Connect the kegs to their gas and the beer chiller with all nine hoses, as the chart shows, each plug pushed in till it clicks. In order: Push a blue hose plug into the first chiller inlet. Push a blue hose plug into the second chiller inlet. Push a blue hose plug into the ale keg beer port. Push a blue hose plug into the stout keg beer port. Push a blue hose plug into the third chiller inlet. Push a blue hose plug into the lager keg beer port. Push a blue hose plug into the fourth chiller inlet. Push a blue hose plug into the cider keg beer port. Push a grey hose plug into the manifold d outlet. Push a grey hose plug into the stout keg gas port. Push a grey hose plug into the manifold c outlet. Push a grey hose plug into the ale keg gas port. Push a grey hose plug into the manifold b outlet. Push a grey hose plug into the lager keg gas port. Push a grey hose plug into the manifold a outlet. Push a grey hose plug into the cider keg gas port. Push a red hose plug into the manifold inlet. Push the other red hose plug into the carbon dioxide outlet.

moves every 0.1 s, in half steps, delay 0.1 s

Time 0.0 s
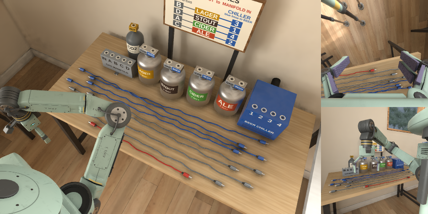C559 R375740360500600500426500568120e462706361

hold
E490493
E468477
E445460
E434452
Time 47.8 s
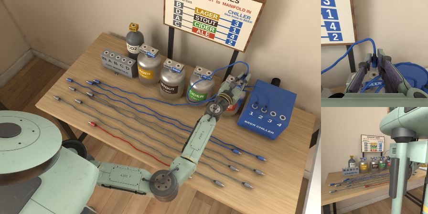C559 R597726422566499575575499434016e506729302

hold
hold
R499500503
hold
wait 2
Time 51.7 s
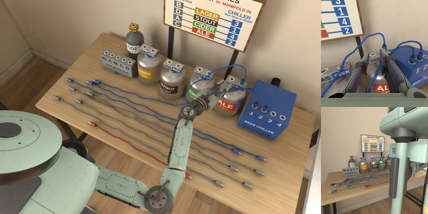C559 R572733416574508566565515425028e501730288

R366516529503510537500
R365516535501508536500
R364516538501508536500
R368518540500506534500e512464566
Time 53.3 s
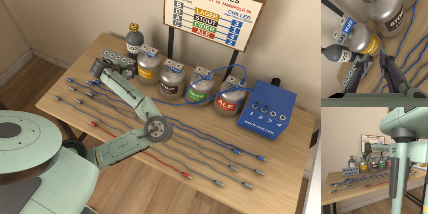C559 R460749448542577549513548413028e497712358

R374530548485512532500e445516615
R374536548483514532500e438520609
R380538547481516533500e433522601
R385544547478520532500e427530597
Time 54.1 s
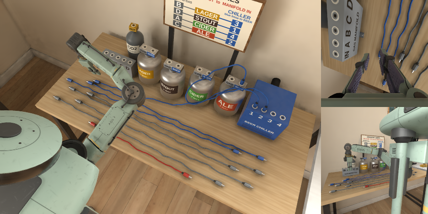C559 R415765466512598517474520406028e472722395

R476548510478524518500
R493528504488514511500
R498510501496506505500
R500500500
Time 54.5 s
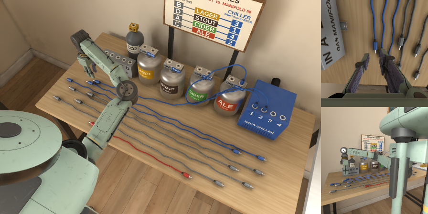C559 R408775469500600500457500410028e466729401

hold
hold
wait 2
R502500499
hold
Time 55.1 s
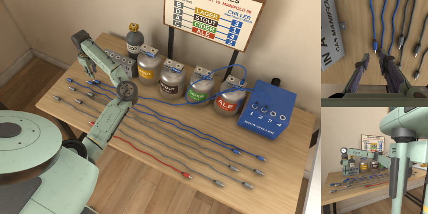C559 R408775469500600500456500410028e466730401

hold
hold
R523518492500498500500
R542536485500494500500
R538550487
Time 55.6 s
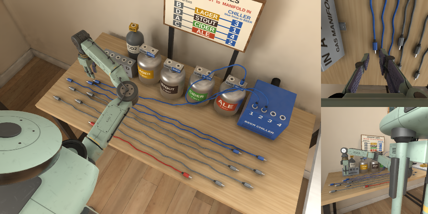C559 R411777468500600500457500410028e470732399

R517552493e518522491
R505546497500498500500
R504534498
R500516500
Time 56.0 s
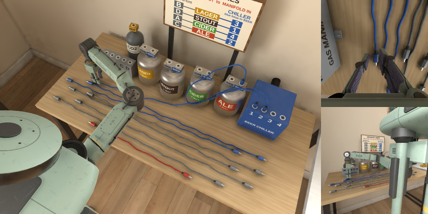C559 R414787466500600500460500409028e473736397

hold
R502500508
R507500512
R505504509
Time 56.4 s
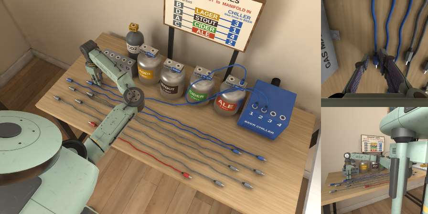C559 R415788467500600500460500409028e473737398

R500508500
R499514498
R500520500
R501520502500500500472
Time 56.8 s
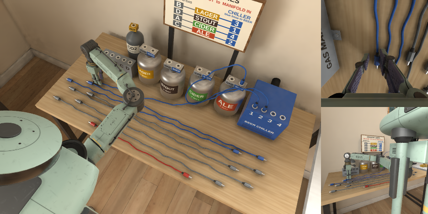C559 R415789467500600500460500409028e472737398

hold
hold
hold
hold
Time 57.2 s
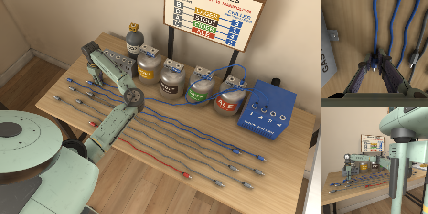C559 R415792468499600500460500409017e472739398

hold
hold
hold
R505472497509488491500
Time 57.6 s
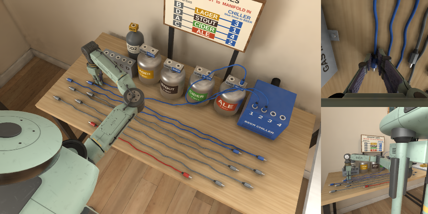C559 R415791468500600500460500409016e473739398

R513444495518474484500e511454487
R527420488525464475500e525434471
R544414481525460471500e535436459
R561414475525458466500e544436445
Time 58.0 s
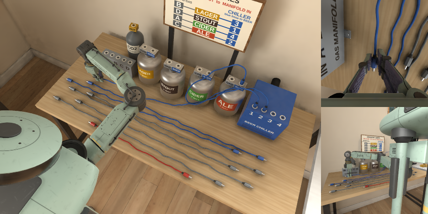C559 R418782466509599512475514404016e475731395

R573418471525460466500e551438430
R583422468524464465500
R591428466522468464500
R599432464521470462500
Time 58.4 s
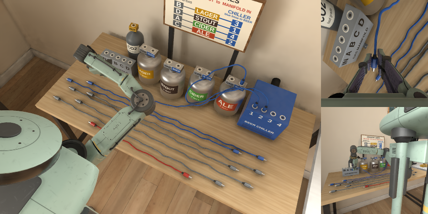C559 R432764461525590535509534407016e486718381

R600436463521474462500e551464394
R606438460522476459500
R603442464520478460500e548508393
R608446466519480458500e544524394
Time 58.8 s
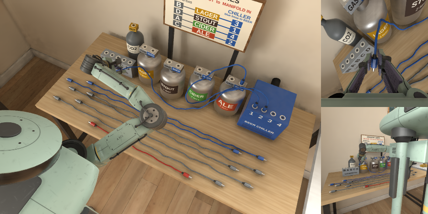C559 R453751453539574555537542417016e497711359

R611450466516484458500
R614448467516486453500
R613450470515486451500
R613454474515488451500e508510385
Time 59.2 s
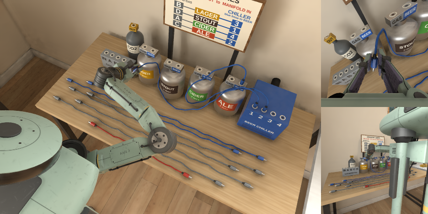C559 R479738445551549570562535430016e505715330

R615458478514488450500e501514391
R612460484512488449500e499520403
R612464493511488447500e498530420
R606472508510488450500e500534444
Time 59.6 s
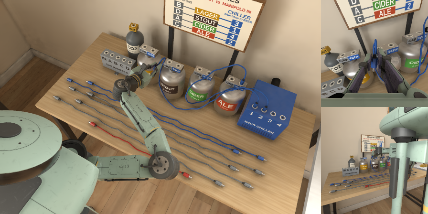C559 R502729442558523578578515439015e505719310

R601478519509488452500e504544469
R576486532506490465500e510542497
R558494537506494477500e512538514
R530498527503496489500e508522519
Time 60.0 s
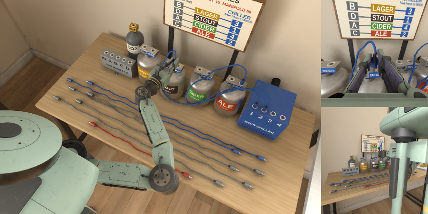C559 R519726445555503583583495445015e506724306

Re503510510
R499498503
hold
R501500502503500501500
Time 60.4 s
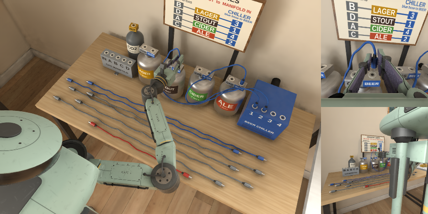C559 R523725449554499584584491446015e507727308

hold
R500500500
hold
hold
R500504500502500504500
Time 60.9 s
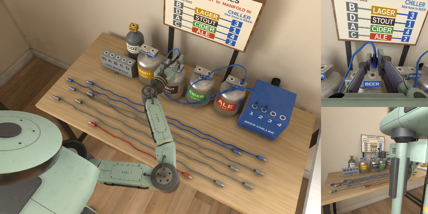C559 R523725449554499584584492446015e507728308

R500510500505500506500
R497512499505500506500
R498512501
R500514500
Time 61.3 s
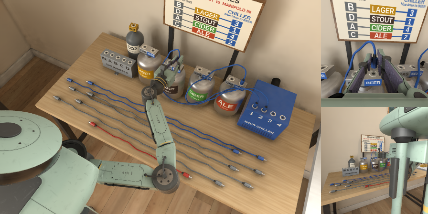C559 R523727449554498584584496446015e508732308

R500518500
R500526500498500501500
R500530500496502502500
R500534500495500503500
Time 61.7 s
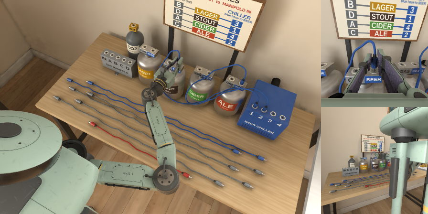C559 R523730449554498584584496446015e508734308

R500532500496500505500
R500534500494500505500
R501536502492500506500
R501536502492500506500
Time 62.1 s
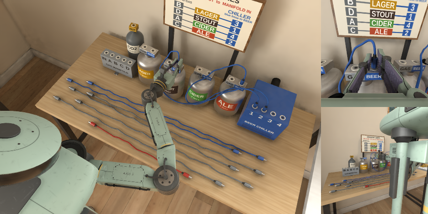C559 R523732449554498584584496446015e508736309

hold
R500522500496500505500
R500514500497500504500
R500506500498500501500
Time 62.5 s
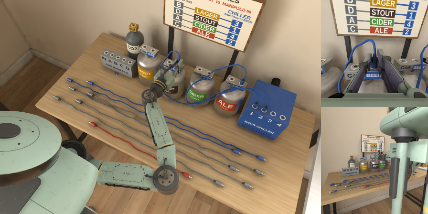C559 R523733449554498584584496446015e508736309

R500498500500500500500
R499496498
hold
hold
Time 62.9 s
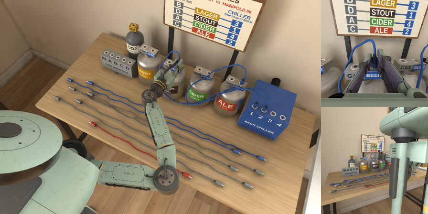C559 R523733449554499584584496446015e508736309

R499496498502500499513
hold
hold
hold
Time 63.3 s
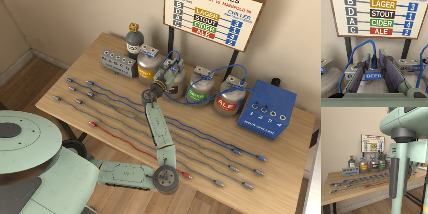C559 R523732449554498584584496446026e508736309

R499500494499498498500
R488498464497492495500
R481498429494484489500
R488500400492472480500
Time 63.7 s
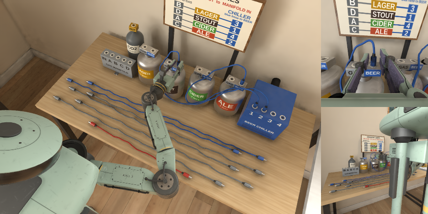C559 R521732441549497587587492451029e506735299

R505504389488464473500
R525512385484460470500
R541516388482458471500
R560520391478458471500
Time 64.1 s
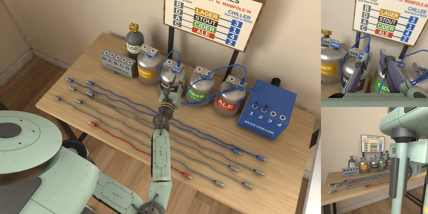C559 R525734419525499597592470476029e491734271

R574524396475460470500
R583528404472464472500
R589534408470468473500
R593536415464470474500e517462527
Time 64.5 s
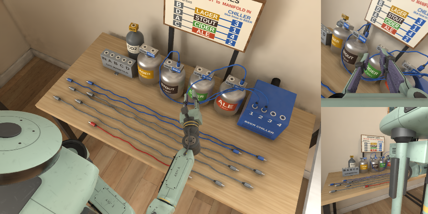C559 R541739399501515599586450507028e487732265

R596540420459472474500e529452546
R592540427457474473500e537448562
R593546428453478475500e540454572
R592548434447480476500e537450584
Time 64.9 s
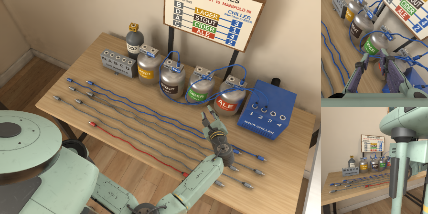C559 R558746384489540591574442534029e491725273

R587552438442482476500
R581556444439484478500
R572560448435488480500
R563560456431490480500
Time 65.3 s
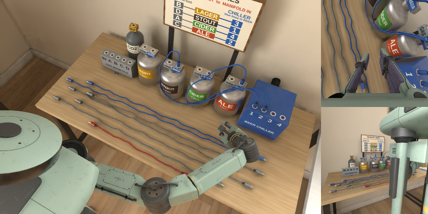C559 R577759371489577562558454567029e501717296

R551560464429490481500
R538556473431490484500
R526552482435492484500
R514540488446494488500
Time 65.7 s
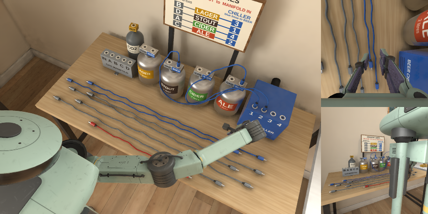C559 R585771364496598520549484586028e505714316

R507530492456494489500
R504516498e503504523
R501506502492498497500
R502500499497500499500
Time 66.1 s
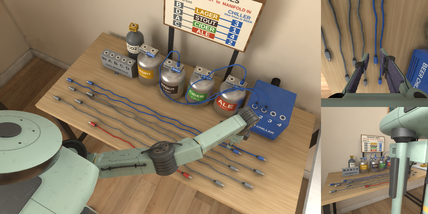C559 R586775364500600501546499589029e505714322

hold
hold
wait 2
R497502499
hold
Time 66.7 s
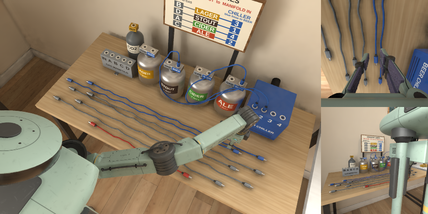C559 R586774363500600500546500589029e505715323

hold
hold
hold
B501496500
B502489500
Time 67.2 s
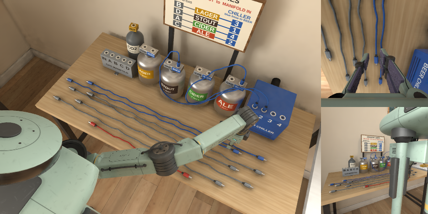C559 R586774363500600500546500589029e506714322

B503481500
B505474500
B506468500
B506464500
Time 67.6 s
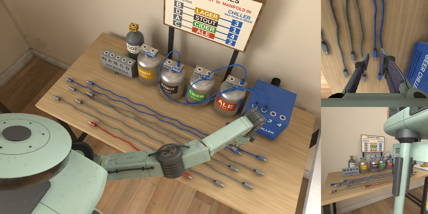C559 R594775361500600500546500589029e512714320

B506460500
B507459500
B508459500
B507460500
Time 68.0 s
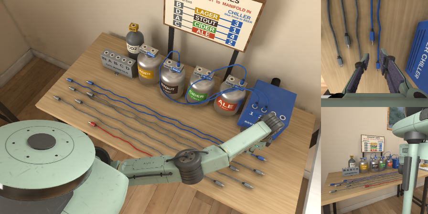C559 R610775356500600500546500589029e527714315

B506463500
B506467500
B505472500
B504478500
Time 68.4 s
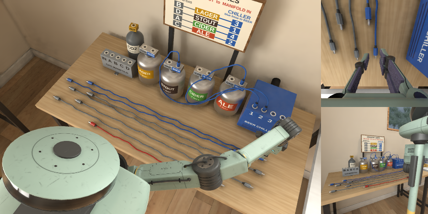C559 R624775351500600500546500589029e542714310

B502485500
B501492500
hold
hold
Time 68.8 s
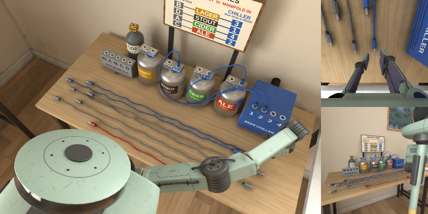C559 R630775349500600500546500589029e549714308

hold
hold
R482516509
R464532517500502500500
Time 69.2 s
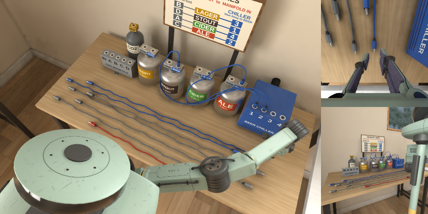C559 R629776350500600500546500589029e549714307

R462546518e500506462
R475552513500502500500
R487552509
R493544504
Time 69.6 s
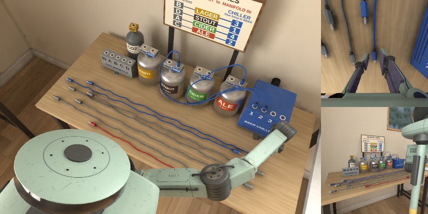C559 R623785353500600500547500588029e549715302

R497532499
R499524498
R498514501
hold
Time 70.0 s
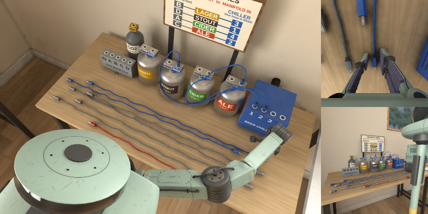C559 R622791353500600500547500588029e550718300

hold
R502498499500502500472
hold
R500500500
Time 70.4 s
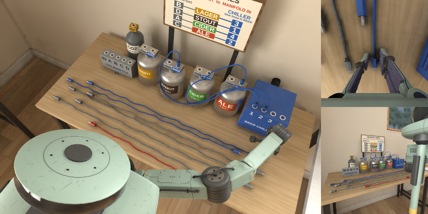C559 R622791353500600500548500588025e549718300

hold
hold
hold
hold
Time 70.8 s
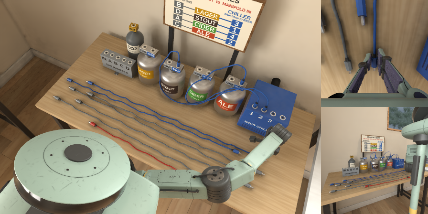C559 R622791353500600500548500588016e549718300

hold
R499470503516506505500
R500436504533512512500
R500412504550518517500
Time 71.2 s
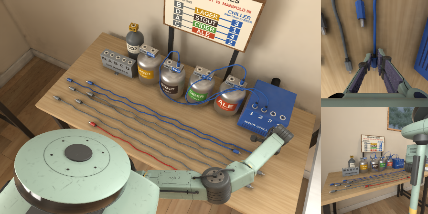C559 R622787354498600507550495586016e549718299

R498408510559520519500
R499410512564524518500
R498412514567528519500
R501416520568532521500
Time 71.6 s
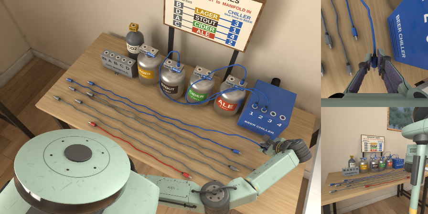C559 R622767356490585553567466566016e547721284

R503424523567532524500e485536438
R506430529565534525500
R508434532561538527500
R512440539556542529500
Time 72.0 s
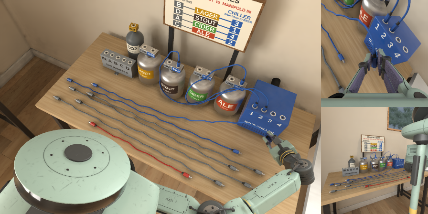C559 R623753361494556582584458535016e544726275

R514448544553544533500
R520454555551548537500
R524462562548550536500
R527474569544546533500
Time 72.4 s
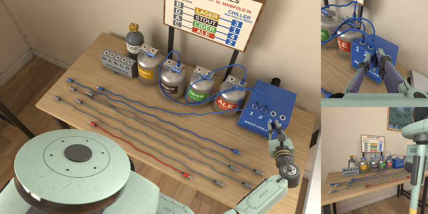C559 R626743371514525596596474493016e541735265

R529484573543540527500
R529492573537532519500
R527496565528522510500
R516500539515512503500
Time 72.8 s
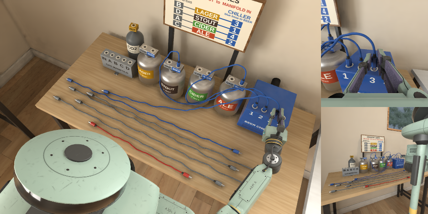C559 R632740387537502593593498463016e543745269

hold
hold
hold
R501500502
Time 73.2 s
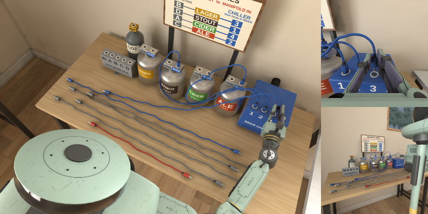C559 R633740388539499592592499461016e544747270

hold
hold
R499504498
R499510494503500501500
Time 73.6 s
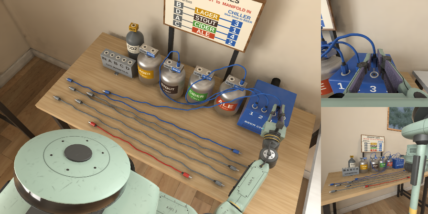C559 R633740389539499592592499461016e544747270

R500512496
R499512498
R498514501
R500520500498500501500
